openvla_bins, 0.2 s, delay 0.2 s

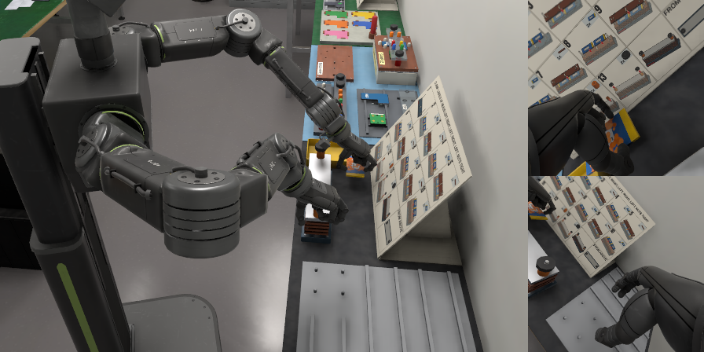R 110 87 1017, 1 77 63, 99 -9 10, 55, tips 12 5 104, 20 73 106, 5 73 105, -9 34 55, -18 33 50. L 246 -12 1367, 1 78 63, -99 -7 10, 27, tips 13 -13 91, 14 -67 92, 5 -38 53, -8 -35 48, -18 -34 43. Base. Camera 899, -1 -78 -63

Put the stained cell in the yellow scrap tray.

128 128 128 128 128 128 176 128 128 128 128 128 128 128 128 128 128 128 128 128 128 128 120 110 146 128 127 128 38 128 128 128 128 128 128 128 128 128 128 128 128 128 128 128 128 128 128
